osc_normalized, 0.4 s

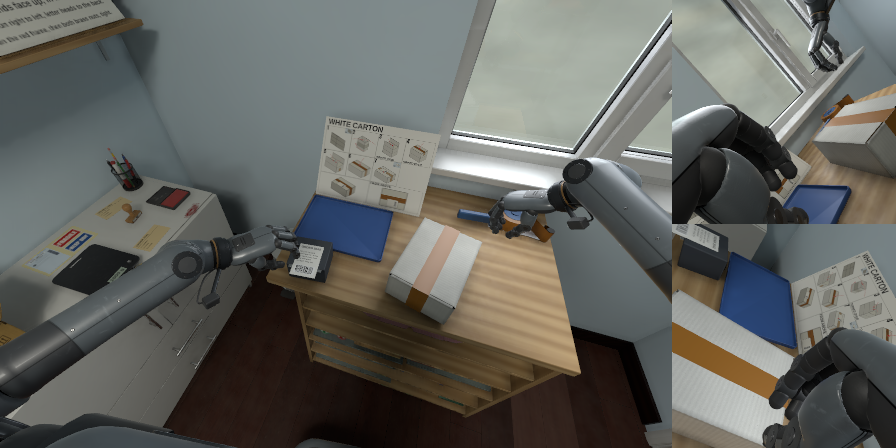R 648 -327 249, -2 -4 -100, 57 82 -4, 13, tips 17 32 123, 25 62 125, 6 61 124, -14 62 121. L 483 187 244, 35 -39 -85, -53 67 -52, 25, tips 17 -26 124, 25 -68 125, 6 -68 124, -14 -68 121. Base. Camera 129 12 781, 66 11 -74, 16 -99 0

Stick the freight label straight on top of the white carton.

[0.000, 0.067, -0.129, -0.015, 0.010, 0.223, 0.73, 0.000, 0.000, 0.000, 0.000, 0.000, 0.000, 0.000, 0.000, 0.000, 0.000, 0.000, 0.000, 0.139, -0.035, -0.322, -0.103, -0.111, 0.569, 0.47, 0.000, 0.000, 0.000, 0.000, 0.000, 0.000, 0.000, 0.000, 0.000, 0.000, 0.000, 0.000, 0.000, 0.000, 0.000]
